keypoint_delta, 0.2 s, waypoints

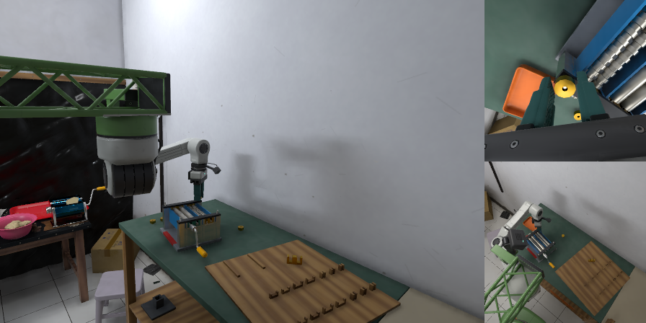R -179 433 1246, 0 100 0, -17 0 -99, 31. Base. Camera 569, 1 21 98, 100 -4 0

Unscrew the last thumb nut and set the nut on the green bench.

R500499500522501491478501510 B500500500
